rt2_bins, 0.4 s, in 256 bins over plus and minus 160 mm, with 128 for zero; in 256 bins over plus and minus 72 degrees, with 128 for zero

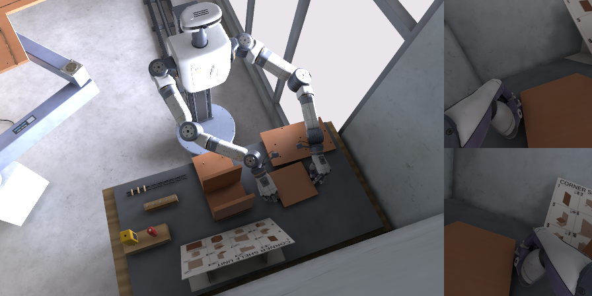R 817 82 33, 43 30 -85, 90 -15 41, 0, tips 21 44 80, 17 49 125, 6 44 75, -10 40 66, -23 38 59. L 820 278 34, 42 -33 -85, -91 -10 -41, 0, tips 21 -44 80, 17 -49 125, 6 -44 74, -10 -40 66, -22 -39 60. Base. Camera 1088 -311 1412, -40 16 -90, 38 93 0

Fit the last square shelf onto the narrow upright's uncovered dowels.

0 128 136 135 128 128 128 255 128 128 128 128 127 128 128 128 128 128 128 128 128 128 128 127 119 134 128 128 128 255 128 128 128 128 128 128 128 128 128 128 128 128 128 128 128 128 128 128
